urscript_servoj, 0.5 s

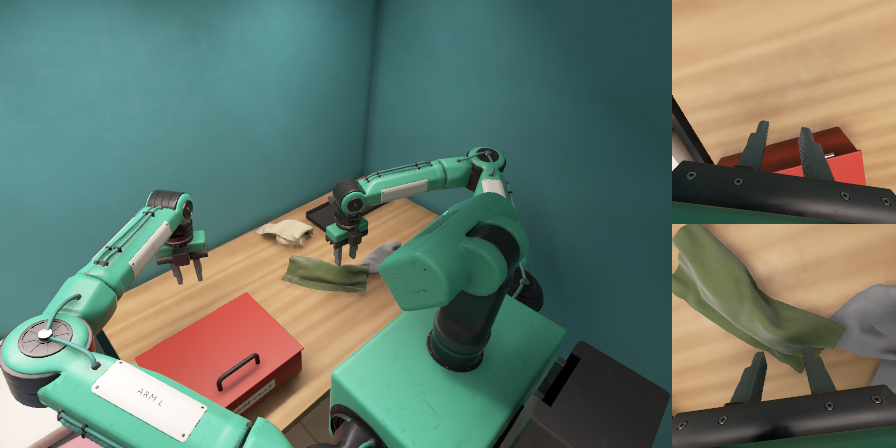R joints 108 53 -105 119 99 -85 72, 497 -235 92, 1 0 -100, -13 -99 0, 41. L joints 106 29 -101 83 105 -88 25, 662 142 143, 0 -1 -100, -46 -89 1, 35. Torso joints 550. Base. Camera -63 374 841, 56 -56 -61, -69 -72 3
servoj([1.8828, 0.9252, -1.8268, 2.0832, 1.7202, -1.4762, 1.2590]) # right
rq_move(160) # right
servoj([1.8546, 0.5040, -1.7658, 1.4450, 1.8280, -1.5394, 0.4395]) # left
rq_move(174) # left
set_torso([0.550])
set_base([0.000, 0.000, 0.0000])

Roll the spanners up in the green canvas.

servoj([1.8916, 0.9567, -1.8360, 2.1501, 1.7142, -1.4726, 1.6577]) # right
rq_move(167) # right
servoj([1.8280, 0.3173, -1.7399, 1.3776, 1.8270, -1.5225, 0.3093]) # left
